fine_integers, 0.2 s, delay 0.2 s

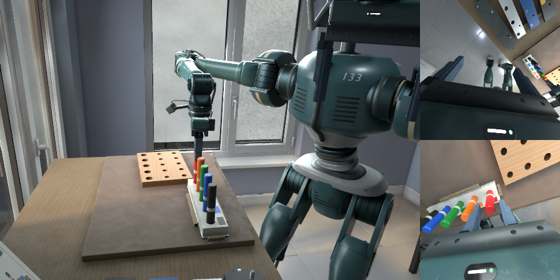R 323 -274 144, 1 0 -100, -66 -76 0, 40. L 508 225 424, 0 0 -100, 0 -100 0, 110. Base. Camera 950 371 509, -68 -65 -34, -70 71 4
32313,-27355,14433,29416,-10989,122,3985,50782,22550,42384,-31416,-12,-17,11000,0,0,0

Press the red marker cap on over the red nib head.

32309,-27356,16529,29413,-10986,116,3984,50790,22552,42344,-31416,-13,-12,11000,-2,-2,0
